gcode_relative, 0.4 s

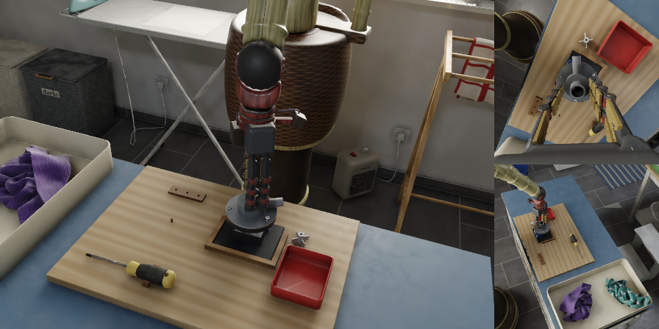R 604 166 148, 0 0 -100, 78 62 0, 55. Camera 1292 459 759, -74 -33 -59, -44 90 4

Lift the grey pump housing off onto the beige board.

G91 G1 X0.3 Y-0.7 Z0.1 A0.2 B-0.3 C0.0 S3.0
